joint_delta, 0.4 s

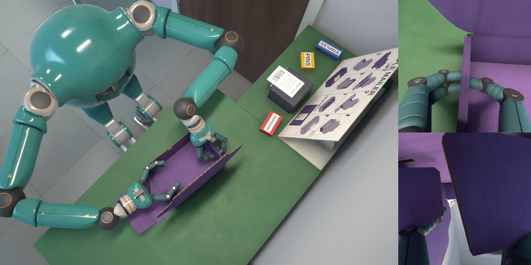R joints 96 81 -70 100 -3 41 -2, 556 -89 74, 10 98 -18, -99 11 7, 70, tips 0 -43 146, 12 43 146, -12 43 147. L joints 109 55 -64 112 -129 89 -14, 614 85 19, 63 -1 -77, -5 -100 -3, 6, tips 0 13 128, 12 -10 130, -12 -10 130. Torso joints 299. Base. Camera 817 -140 1159, -26 20 -95, 70 71 -4

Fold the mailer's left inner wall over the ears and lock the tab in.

R459484518489529504454501t500498500i500500500m500500500 L488488487494480493507494t500497499i500504498m500505498 T499 B500500500
